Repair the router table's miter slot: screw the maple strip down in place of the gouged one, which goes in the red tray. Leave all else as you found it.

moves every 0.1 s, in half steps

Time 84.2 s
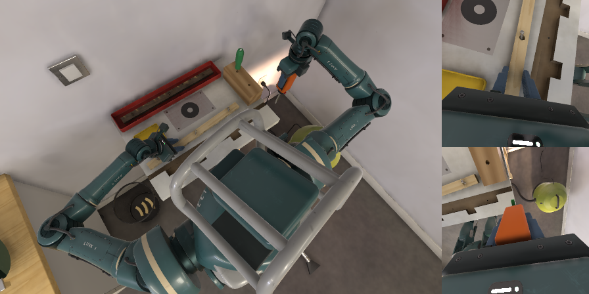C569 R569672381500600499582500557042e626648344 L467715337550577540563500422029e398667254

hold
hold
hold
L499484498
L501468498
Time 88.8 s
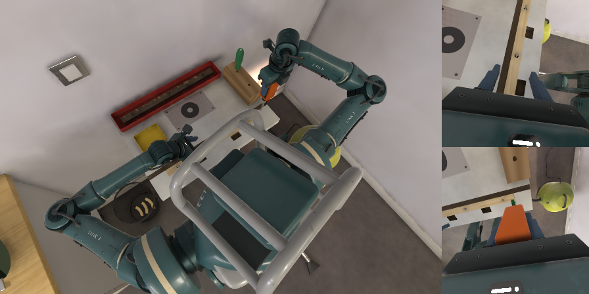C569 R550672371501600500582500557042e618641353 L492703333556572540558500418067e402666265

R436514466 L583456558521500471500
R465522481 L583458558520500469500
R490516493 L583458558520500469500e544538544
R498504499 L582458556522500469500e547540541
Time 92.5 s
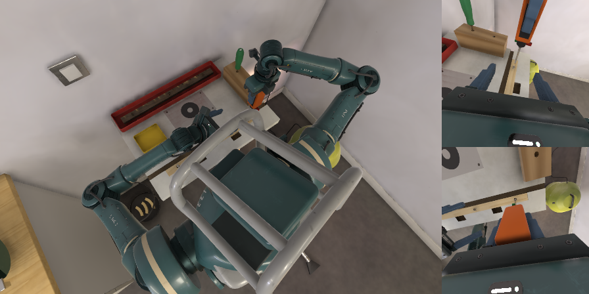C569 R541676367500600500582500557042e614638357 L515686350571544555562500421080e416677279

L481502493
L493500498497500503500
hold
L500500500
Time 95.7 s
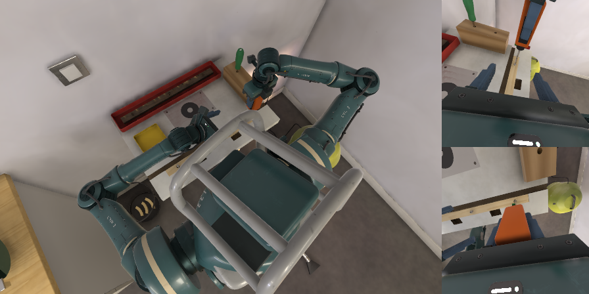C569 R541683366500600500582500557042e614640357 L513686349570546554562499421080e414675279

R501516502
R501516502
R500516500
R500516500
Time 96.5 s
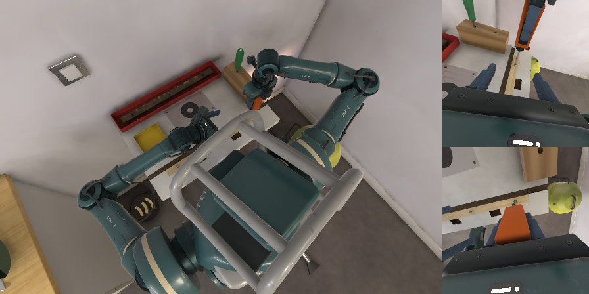C569 R541684366500600500582500557042e614640357 L513686349570546554562499421080e414675279

R500516500
hold
hold
R501518502
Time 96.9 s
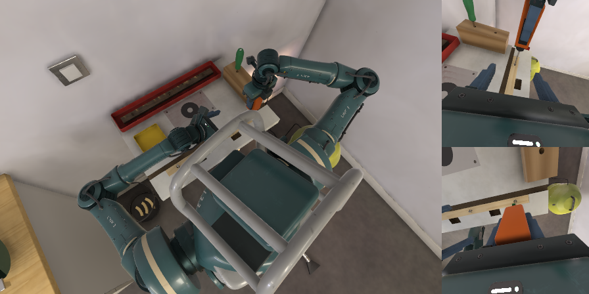C569 R541684366500600501581499559042e614640357 L513686349570546554562499421080e414675279

hold
hold
R501508502498500501500 L473506487499500502500
R501498502500494500500 L444510472495498505500
R500488500 L421512458492496509500
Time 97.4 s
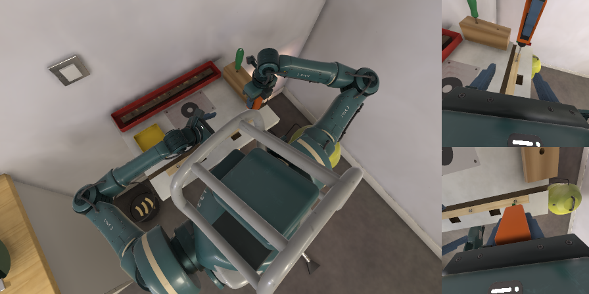C569 R541684367500600500580500560042e614641357 L508687346569548554562499422080e410674274

R497474497 L415512451493498510500
R482456487 L410514447493498510500
R462450475 L408516447491498511500e452468412
R441462461500502500500 L408516447491498511500e460468411
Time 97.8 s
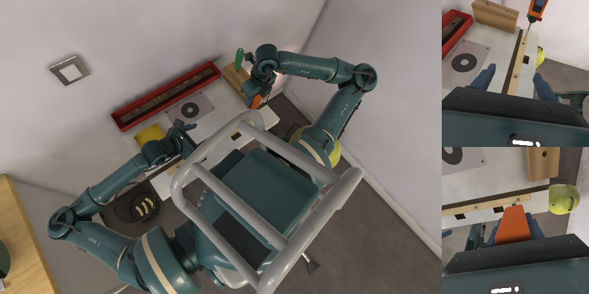C569 R537676364500600500580499561042e610637359 L489690336563556553564500423080e400669257

R428480450498504501500 L408516447491498511500e468470409
R422490445 L408516447490496509500e475474405
R420490444498502501500 L408514447492496509500
R422490443500504500500 L410514447493498510500
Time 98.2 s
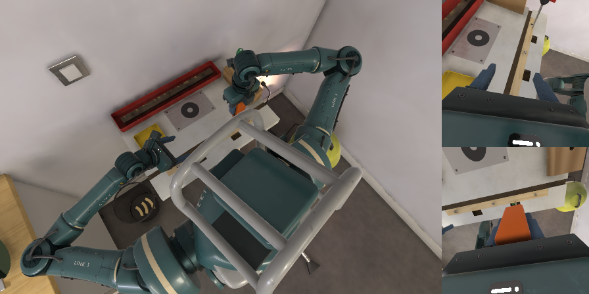C569 R521673353501600500581500559042e594628367 L470693325558564551566500425080e394663237

R422492445e410456519 L410514447491498511500
R427500448499502502500 L408516447490498509500
R438508457499502502500 L411514450490498509500
R461518474 L420514454492498509500
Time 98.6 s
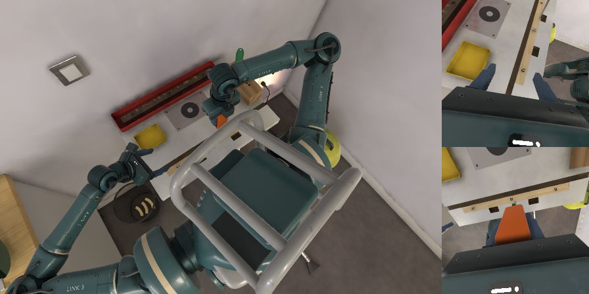C569 R506673342500600500582500557042e575621370 L451696314552571548568500426080e394659218

R485524492 L435510462494498508500
R499520498 L462506477
L488502493
hold
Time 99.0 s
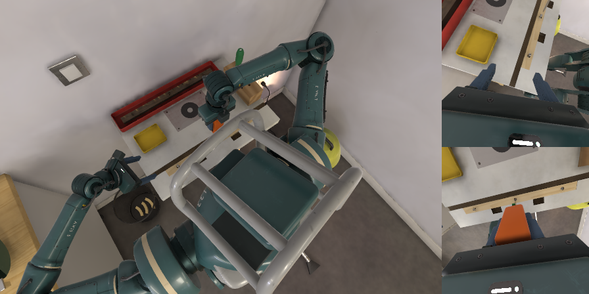C569 R504677341500600500582500557042e573622371 L442697308549574546568500427080e396656211

hold
R501500502
R501508502
R500514500
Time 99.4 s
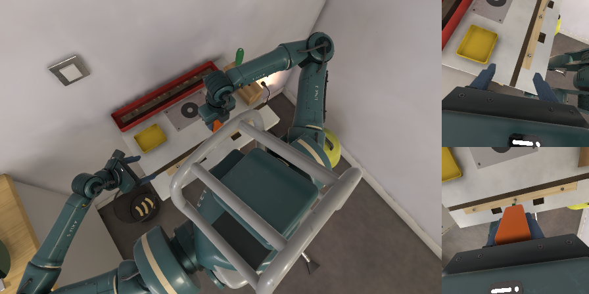C569 R504678341500600500582500557042e573623371 L442697309549574546568500427080e396656211

R500514500
R500510500
R500508500
R500508500
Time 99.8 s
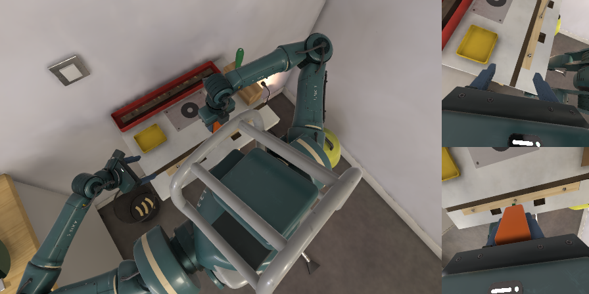C569 R504680341500600499582501557042e573624372 L442697309549574546568500427080e396656211

R500512500
R500514500
R500516500
R501516502
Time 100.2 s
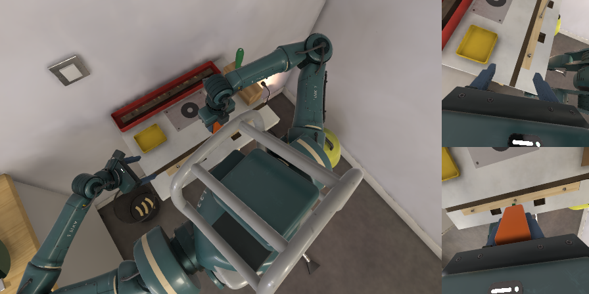C569 R504681341500600500582500557042e573624372 L442697308549574546568500427080e396656211

hold
R501516502
hold
R500516500
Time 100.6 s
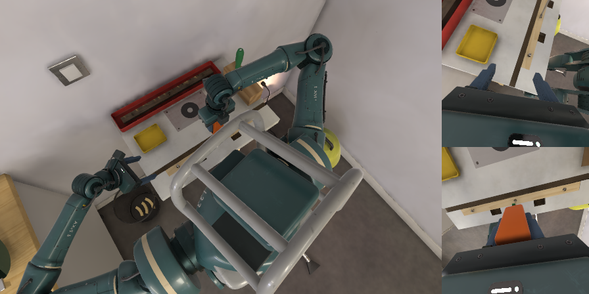C569 R504681341500600499582500557042e573624372 L442697308549574546568500427080e396656211

R500516500
hold
R501516502
R501516502
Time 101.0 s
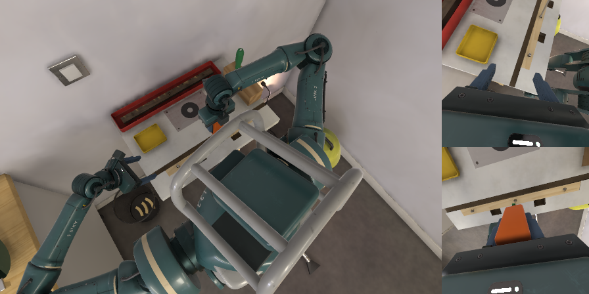C569 R504681341500600500582500557042e573624372 L442697308549574546568500427080e396656211

R501516502
hold
R500516500
R500516500
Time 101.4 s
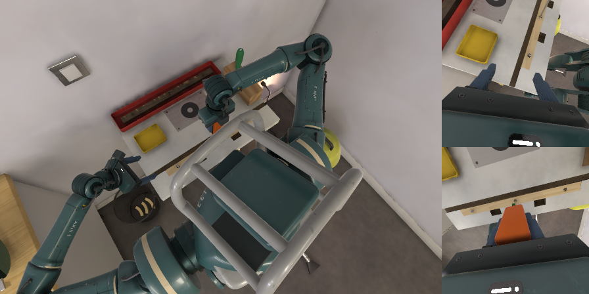C569 R504682341500600499582500557042e573625372 L442697308549574546568500427080e396656211

R500516500
R501516502
R501516502
R501516502
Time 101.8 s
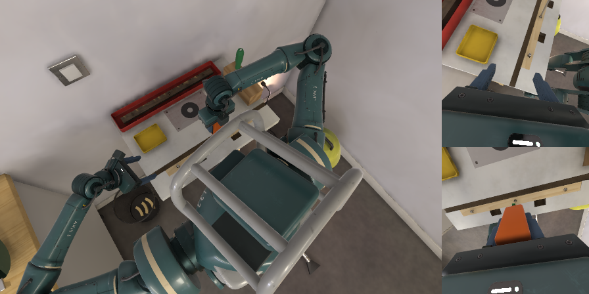C569 R504682341500600499582500557042e573625372 L442697308549574546568500427080e396656211

R500516500
R500516500
R500516500
R501516502
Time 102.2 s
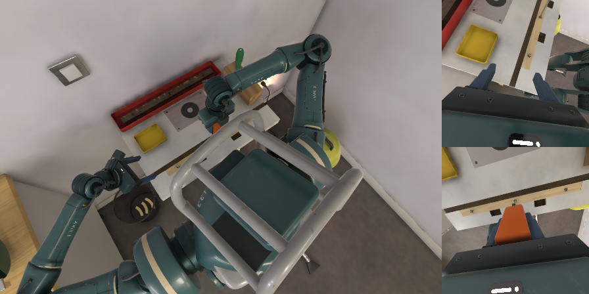C569 R504683341500600500582500557042e572625372 L442697308549574546568500427080e396656211

R501516502
R501516502
hold
R500516500
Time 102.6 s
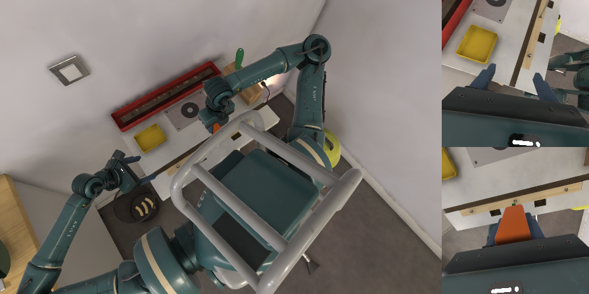C569 R504683341500600499582500557042e572625372 L442697308549574546568500427080e396656211

R500516500
R500516500
R501516502
R501516502
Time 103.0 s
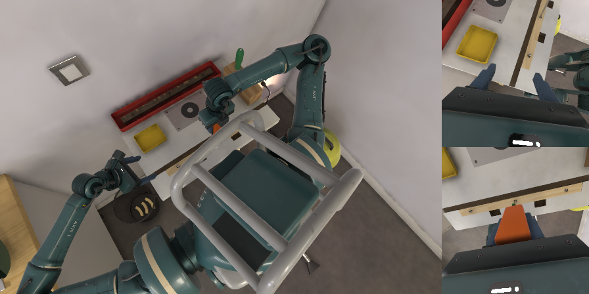C569 R504684341500600500581500559042e572625372 L442697308549574546568500427080e396656211

hold
R501518502500506500500
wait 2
R501510502500500500500
R501500502500494500500
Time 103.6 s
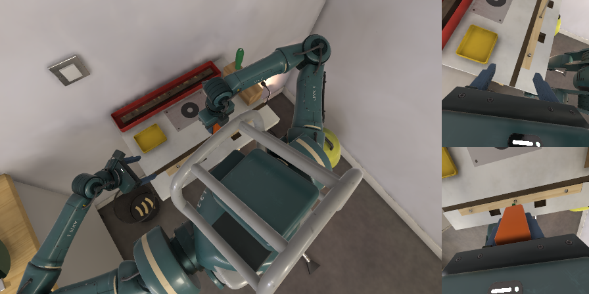C569 R504684341500600499581500559042e572626372 L442697308549574546568500427080e396657211

R501490502
R498476499
R482458487
R463450471
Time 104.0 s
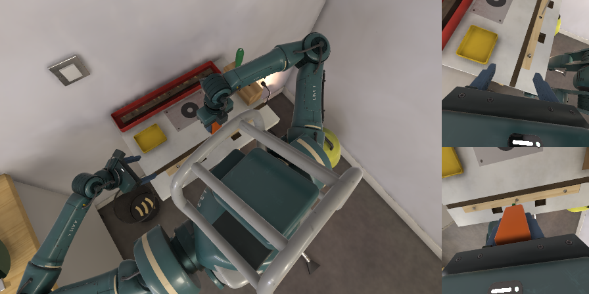C569 R501678340500600500580500560042e571623372 L442697309549574546568500427080e396657211

R442462458500502500500
R428480450500504500500
R422492445
R422492443500502500500e403474473
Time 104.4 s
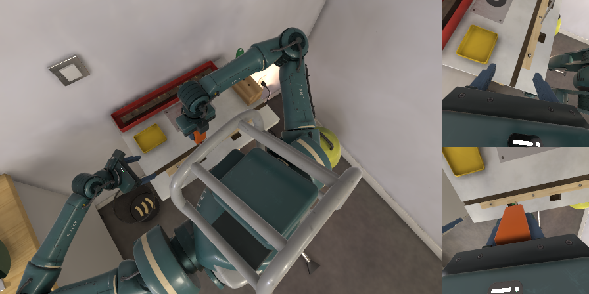C569 R486674329501600500581500559042e553618369 L442697309549574546568500427080e396656211

R422492443500504500500
R422492443
R427498448501502502500
R437506455501502502500
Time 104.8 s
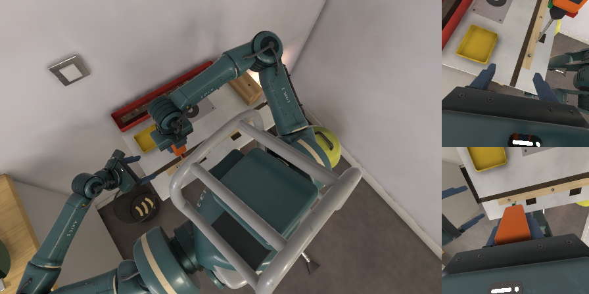C569 R470673318501600500582499557042e533614362 L442697309549574546568500427080e396656211

R461520472
R485526490
R500518500
R502506501
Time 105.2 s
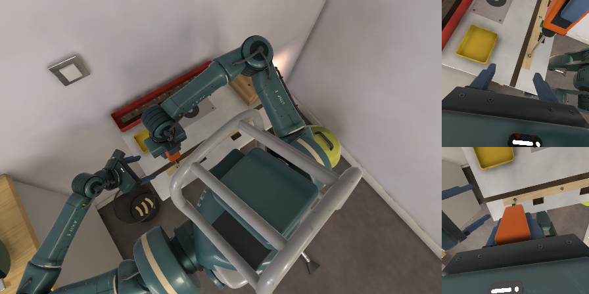C569 R467677315500600500582500557042e527616359 L442697309549574546568500427080e396656211

hold
hold
R500502500
R498510501
R498514501
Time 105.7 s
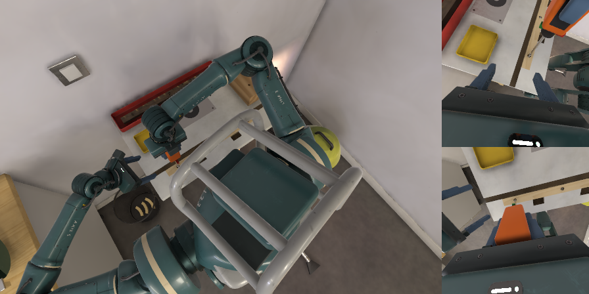C569 R467679315500600500582500557042e527616360 L442697309549574546568500427080e396656211

R500512500
R500508500
R500510500
R500512500
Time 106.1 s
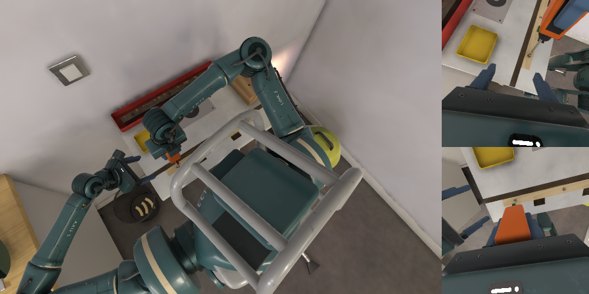C569 R467680315500600500582500557042e526617360 L442697308549574546568500427080e396656211

R500516500
R500518500
hold
R501518502
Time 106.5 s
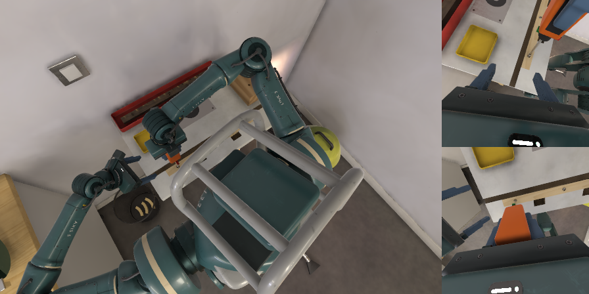C569 R467681315500600501582499557042e526617360 L442697308549574546568500427080e396656211

R501518502
hold
R500518500
R500518500
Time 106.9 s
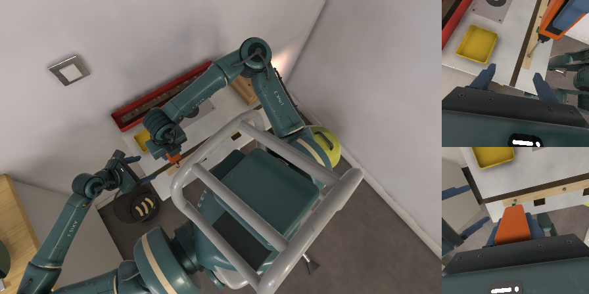C569 R467681315500600500582500557042e526617360 L442697308549574546568500427080e396656211

hold
R501518502
hold
R501518502
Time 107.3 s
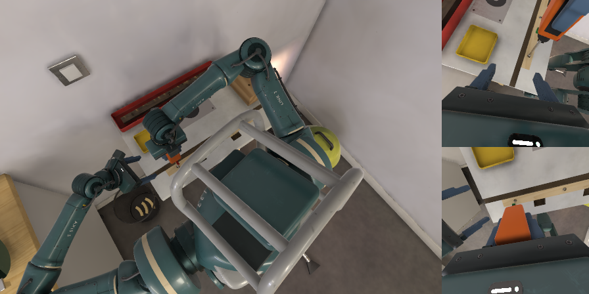C569 R467681315500600500582500557042e526617360 L442697308549574546568500427080e396656211

hold
R500518500
hold
R500518500
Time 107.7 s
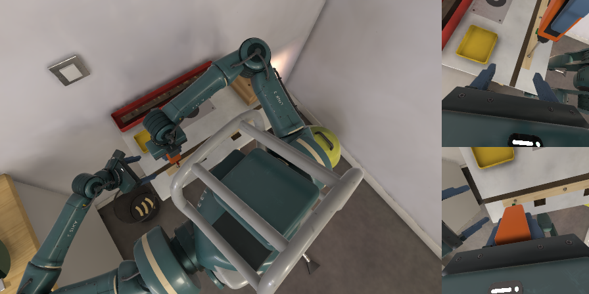C569 R467682315500600501582500557042e526618360 L442697308549574546568500427080e396656211

hold
R501518502
hold
hold
